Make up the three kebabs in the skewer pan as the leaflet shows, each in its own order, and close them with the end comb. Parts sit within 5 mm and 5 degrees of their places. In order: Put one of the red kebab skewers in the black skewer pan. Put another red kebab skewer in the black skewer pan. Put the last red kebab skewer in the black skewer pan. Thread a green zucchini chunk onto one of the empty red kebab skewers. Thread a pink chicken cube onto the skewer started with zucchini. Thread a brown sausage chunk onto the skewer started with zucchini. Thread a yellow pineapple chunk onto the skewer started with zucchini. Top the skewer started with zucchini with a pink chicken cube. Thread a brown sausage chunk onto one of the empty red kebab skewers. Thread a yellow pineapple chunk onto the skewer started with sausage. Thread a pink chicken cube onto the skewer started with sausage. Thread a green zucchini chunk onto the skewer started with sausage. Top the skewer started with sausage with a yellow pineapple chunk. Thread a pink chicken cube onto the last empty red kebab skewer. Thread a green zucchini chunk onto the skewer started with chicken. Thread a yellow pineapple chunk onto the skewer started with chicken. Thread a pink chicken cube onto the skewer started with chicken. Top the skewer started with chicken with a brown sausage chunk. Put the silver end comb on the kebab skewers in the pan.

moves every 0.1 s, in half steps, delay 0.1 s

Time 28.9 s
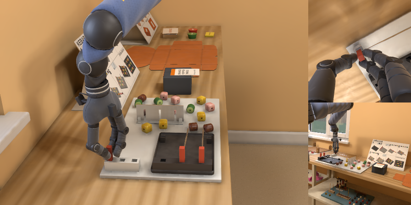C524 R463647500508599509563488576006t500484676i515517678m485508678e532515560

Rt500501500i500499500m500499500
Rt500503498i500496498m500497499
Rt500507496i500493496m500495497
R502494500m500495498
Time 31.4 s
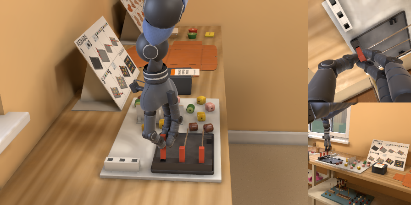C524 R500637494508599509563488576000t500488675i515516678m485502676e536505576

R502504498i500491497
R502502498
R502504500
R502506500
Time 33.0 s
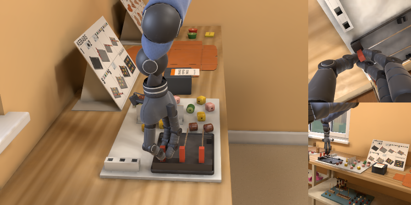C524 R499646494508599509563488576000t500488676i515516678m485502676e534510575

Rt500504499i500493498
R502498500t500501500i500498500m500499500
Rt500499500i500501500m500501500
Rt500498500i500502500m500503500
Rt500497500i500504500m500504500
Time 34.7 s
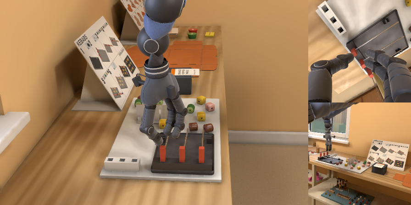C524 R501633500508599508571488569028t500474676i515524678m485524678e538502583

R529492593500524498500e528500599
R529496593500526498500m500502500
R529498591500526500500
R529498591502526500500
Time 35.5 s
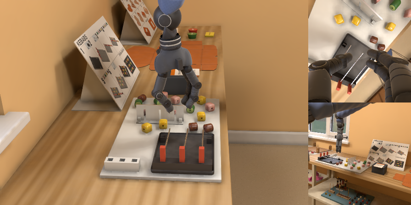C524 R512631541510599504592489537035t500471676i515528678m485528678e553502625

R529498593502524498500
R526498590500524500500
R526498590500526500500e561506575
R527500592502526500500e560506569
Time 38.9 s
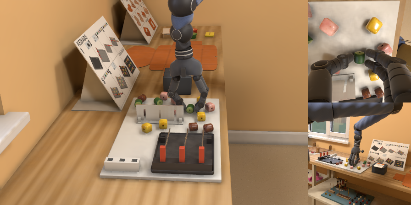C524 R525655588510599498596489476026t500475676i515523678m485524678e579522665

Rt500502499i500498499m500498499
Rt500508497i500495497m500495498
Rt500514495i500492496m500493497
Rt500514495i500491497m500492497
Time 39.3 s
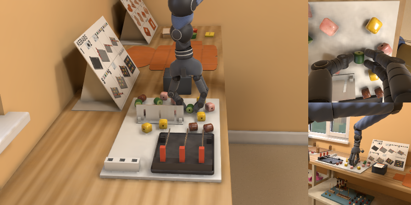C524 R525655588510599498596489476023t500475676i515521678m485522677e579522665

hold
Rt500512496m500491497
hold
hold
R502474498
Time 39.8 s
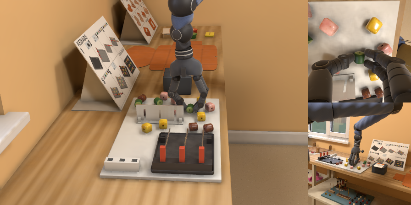C524 R525655588510599498596489476022t500477676i515521677m485522677e579522665

R499446494500498502500
R494424483500496504500
R488416465500496504500e498450480
R475432440502496504500e473454461
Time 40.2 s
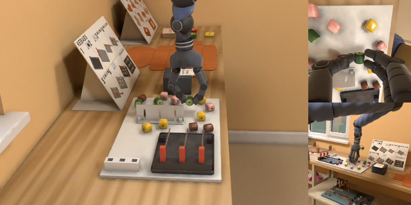C524 R524646587509600498597491477022t500477676i515521677m485522677e581516665

R462458418502496504500e449476445
R457482408500494504500e438494437
R457494406500494504500
R459502404501496506500
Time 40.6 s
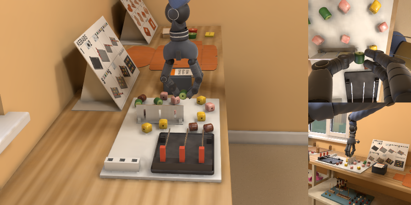C524 R517636571506600499598494480022t500477676i515521677m485522677e571509653

R461512408501496506500
R468532417501494506500e445524442
R474550433501496506500e452536451
R485554455e466540470
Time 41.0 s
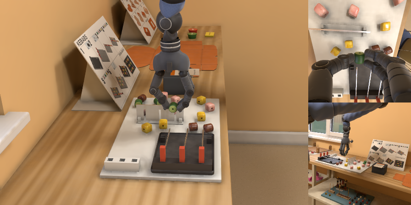C524 R508639552502600500599498484022t500477676i515521677m485522677e558512638

R493546477498498504500
R501524490
hold
hold
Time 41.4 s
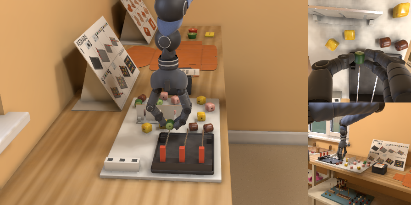C524 R506649546500600500599500486022t500477676i515521677m485522677e552518633

hold
hold
R501500494500502500500
R503498488500506500500
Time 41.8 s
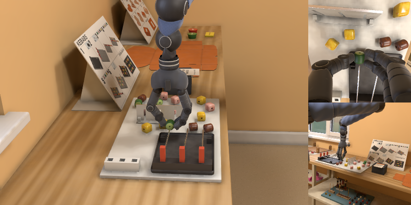C524 R506649545500600500599500485022t500477676i515521677m485522677e552518633

R502498486500506500500
R500498486
R500498486
R500498486
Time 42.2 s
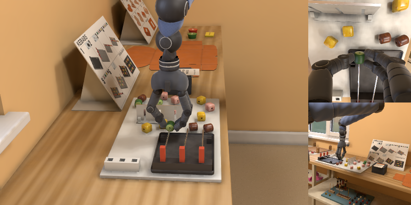C524 R506649543500600500598500482022t500477676i515521677m485522677e551519632

R498498486
R498496486
R498496486
R498498486
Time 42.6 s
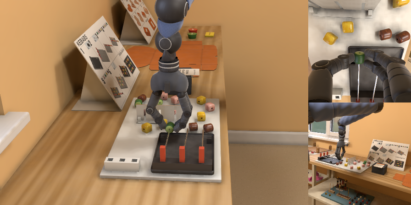C524 R506649540500600500598500482022t500477676i515521677m485522677e550519630

R500498486
R501498488
R499498488
R498498486
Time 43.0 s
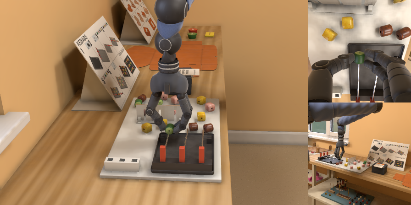C524 R505649538500600500598500482022t500477676i515521677m485522677e549520628

R498496486
R498496486
R500498486
R501498490
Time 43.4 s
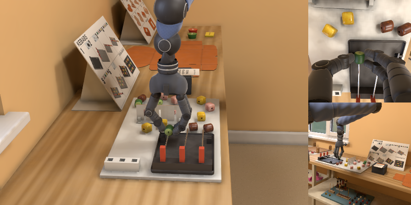C524 R505649535500600500598500482022t500477676i515521677m485522677e548520626

hold
hold
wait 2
Rt500510497i500492498m500493498
Rt500504499i500497499m500497499
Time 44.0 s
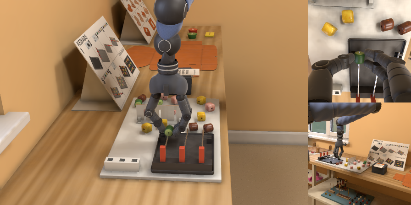C524 R505649535500600500598500482022t500477676i515521678m485522677e547520625

Rt500499500i500501500m500501500
Rt500498500i500502500m500502500
Rt500498500i500503500m500503500
Rm500502500
hold
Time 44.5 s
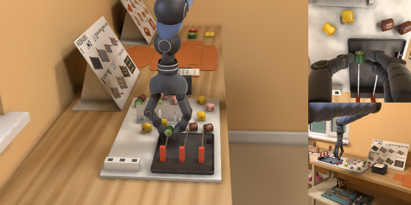C524 R505649535500600500598500482027t500474676i515523678m485524677e547520625

R502480498i500501500
R504458500502498500500t500498500i500502500m500502500
R519452524502490500500i500503500m500503500e523462522
R538458552500482500500t500497500i500503500e542464551
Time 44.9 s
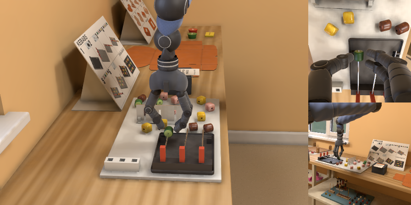C524 R505645535500600500599500483029t500473676i515525678m485525678e548517626

R553474570500476500500t500496500i500504500m500504500e555472574
R558490580500474500500e557486576
R558496582500474498500e561488575
R558498580500474498500
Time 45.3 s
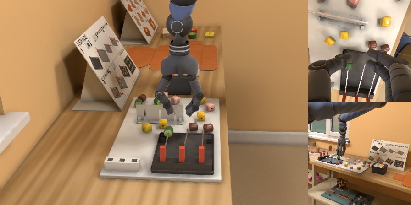C524 R515639550499600500600501500037t500469676i515529678m485529678e559510640

R557498578502474500500i500501500
R559498578502474500500
R560498580502474498500
R558500582502476498500e579496569
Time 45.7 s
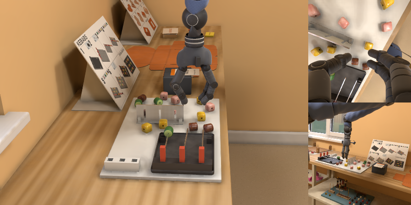C524 R528639568499600500598501520039t500469676i515530678m485530678e574508656

R555508576500476500500e575502560
R552518570500476500500e571512556
R538530550502480498500e545524541
R521536526502486498500e516526520
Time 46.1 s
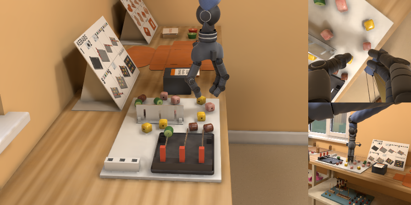C524 R540641586499600499592501538039t500469676i515530678m485530678e591509670

R507524507502492500500e503520510
R500506500
hold
hold
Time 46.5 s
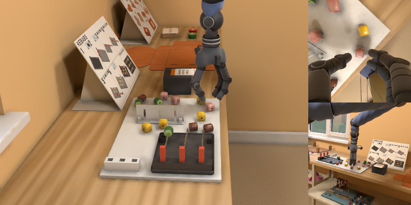C524 R542647590500600500590500545039t500469676i515530678m485530678e593512672

hold
R502516498
R502536498500498500500t500502500i500498500m500498500
R500540498t500503500
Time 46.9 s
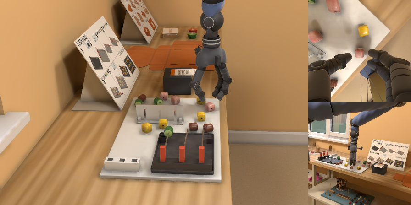C524 R543648590500600500590500544039t500469676i515530678m485530678e592513672

R500528496500500500500t500502500i500498500
R502514496t500503500i500497500m500498500
R502502498t500499500i500500501m500501500
Ri500499500m500500501
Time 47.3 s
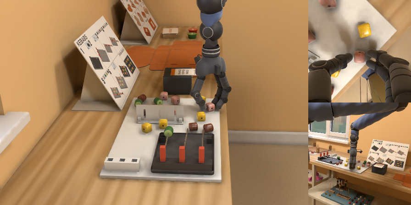C524 R542655590500600500589500545034t500471676i515528678m485528678e590519673

Rt500503501i500496500m500497501
Ri500494500
Rm500495500
Rt500505500i500495500m500494500
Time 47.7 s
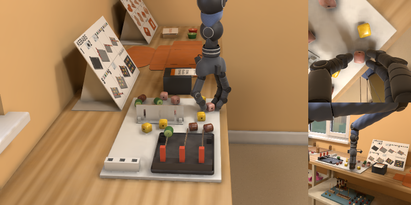C524 R543655590500600500589500545030t500473677i515525678m485526678e590519673

Rt500506500i500494500m500494500
Rt500501500i500499500m500494500
Rt500505498i500496498m500496498
Rt500511496i500492497m500493497
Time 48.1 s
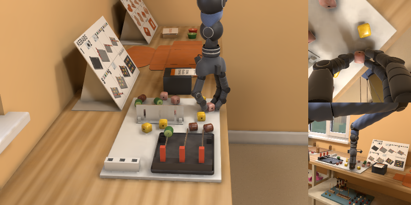C524 R543655590500600500589500545024t500476678i515522679m485522679e590519673

R502494496t500516494i500489496m500490496
R502474496500502500500
R500450496500506500500i500488496m500489496e514466496
R490426485500512500500
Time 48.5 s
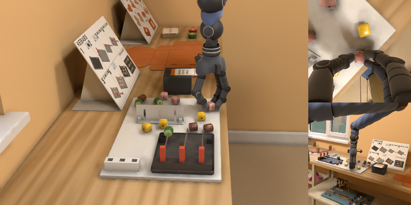C524 R543653590500600500590500544021t500478676i515521678m485522678e591517673

R478416468500520500500
R458434449500524500500
R442460434500524498500e441478446
R435482423500524498500e426490436
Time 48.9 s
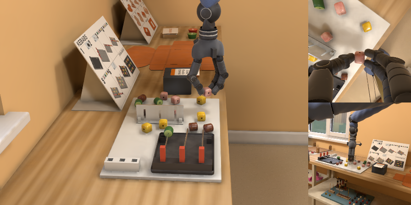C524 R537638584499600500595501532021t500478676i515521678m485521678e589507668

R433492421500524500500
R434498419500524500500
R436498421500524500500
R436502421500524502500e434514433
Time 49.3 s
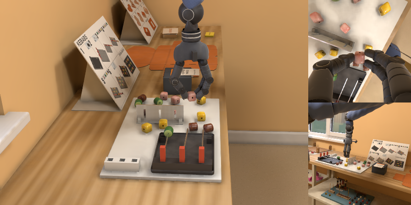C524 R523636567501600500599499514021t500478676i515521678m485521678e572506653

R439512423500524502500e438518435
R448532430500524502500e441536440
R459550440500522502500e448550452
R477554460500518502500e465546472
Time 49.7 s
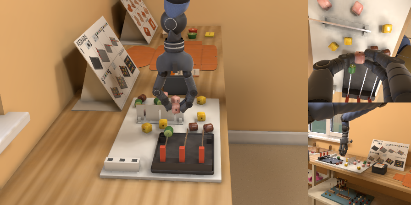C524 R509639551501600501600499495021t500478676i515521678m485521678e558511637

R492544479498512502500
R499524492
hold
hold
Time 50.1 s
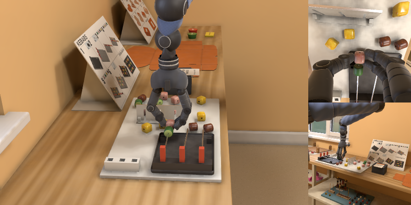C524 R506649545500600500599500486021t500478676i515521678m485521678e552518633

hold
R502498496
R499498494500504500500
R497498490500506500500
